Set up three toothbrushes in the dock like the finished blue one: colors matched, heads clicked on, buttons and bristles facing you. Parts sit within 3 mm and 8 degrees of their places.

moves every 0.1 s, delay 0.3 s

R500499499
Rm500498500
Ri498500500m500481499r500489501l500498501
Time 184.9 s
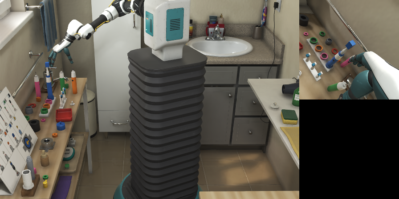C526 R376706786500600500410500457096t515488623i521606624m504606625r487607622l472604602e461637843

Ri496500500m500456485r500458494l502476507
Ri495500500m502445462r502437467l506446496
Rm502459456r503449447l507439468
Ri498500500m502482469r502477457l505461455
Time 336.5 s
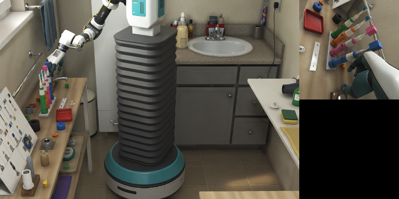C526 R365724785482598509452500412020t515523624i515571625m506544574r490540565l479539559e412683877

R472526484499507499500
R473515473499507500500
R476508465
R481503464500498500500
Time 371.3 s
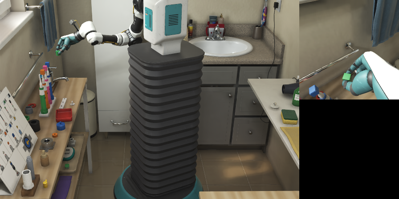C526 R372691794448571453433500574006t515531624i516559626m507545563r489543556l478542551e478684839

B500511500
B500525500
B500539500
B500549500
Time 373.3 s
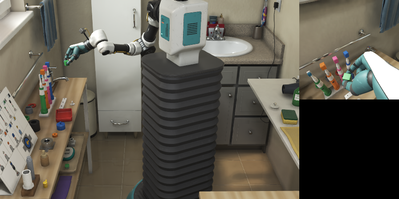C526 R391691754447571453433500574006t515531624i516559626m507545563r489543556l478542551e497685800

R487499483500511500500
R482499475500515500500
R477499470501518500500
R474499467500521500500
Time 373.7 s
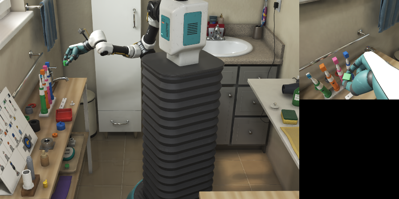C526 R389691753445571455438501578006t515531624i516559626m507545563r489543556l478542551e496688794

R472499465500523500500
R470500464500524500500
R471499465500524500500
R474498468501522500500
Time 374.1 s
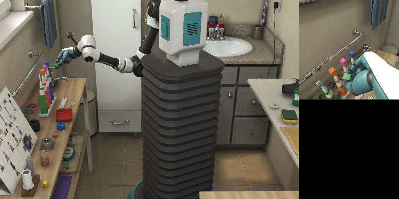C526 R377692739434571475466501594006t515531624i516559626m507545563r489543556l478542551e485696747

R480498475501517501500
R491499487
R499499497500502500500
hold
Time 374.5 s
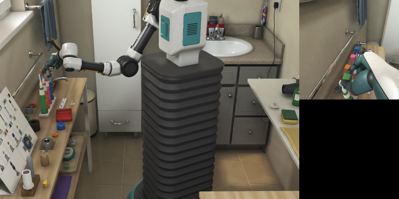C526 R365691727429571498496500600006t515531624i516559626m507545563r489543556l478542551e471684726

hold
hold
hold
hold
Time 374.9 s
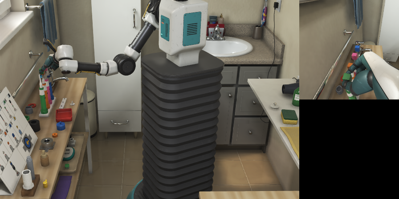C526 R364691726429571499498500600006t515531624i516559626m507545563r489543556l478542551e470683725

hold
R498499500500500501500
R495500501499501502500
R496500500499501502500
R499500500
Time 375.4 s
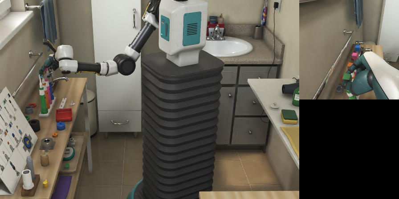C526 R364692726429571499498500600006t515531624i516559626m507545563r489543556l478542551e470683725

R501502500
R502503500
R502506499
R502509499
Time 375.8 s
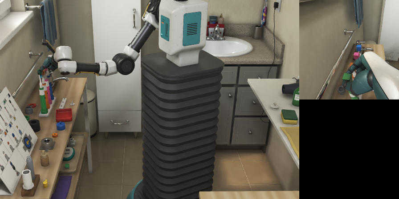C526 R362693726428569499499501600006t515531624i516559626m507545563r489543556l478542551e469683725

R501512499
R500510500
R500505500
hold
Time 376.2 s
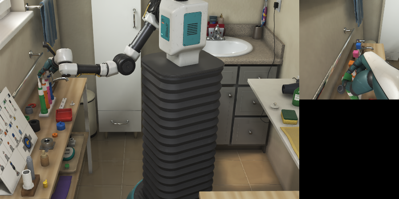C526 R362696726428569499499501600006t516531624i516559625m507545563r489543556l478542551e470683726

hold
hold
hold
hold
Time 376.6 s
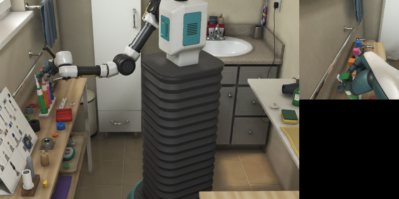C526 R362699726428569499499501600006t516531624i516559625m507545563r489543556l478542551e470684726

R501497500
hold
hold
hold
R504498499
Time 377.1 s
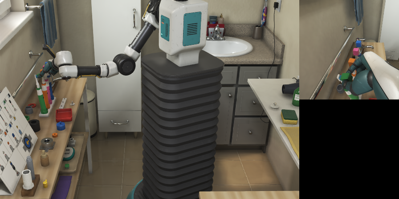C526 R362698726428569499499501600006t516531624i516559625m507545563r489543556l478542551e470684726

R506498499
R507498500t500513496
R507498500
R507498500
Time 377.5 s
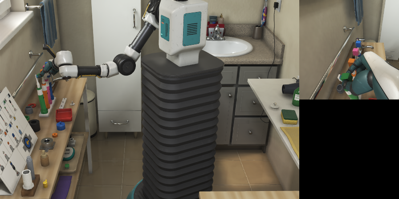C526 R363698726428569499499501600006t516531624i516559625m507545563r489543556l478542551e471684726

R507498499
R507498499
R507498499
R506497500
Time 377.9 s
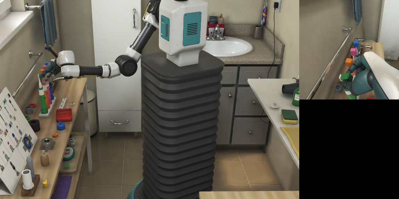C526 R365698727428569499499501600006t515531624i516559625m507545563r489543556l478542551e473685726

R506497500
R508496500
R509493500
R510487500
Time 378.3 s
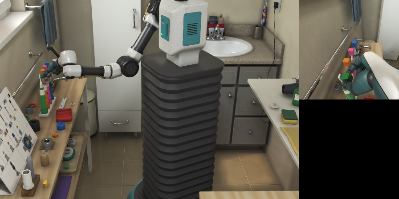C526 R368698726428570499499501600006t515531624i516559625m507545563r489543556l478542551e475687726

R510482499
R507486499
hold
hold
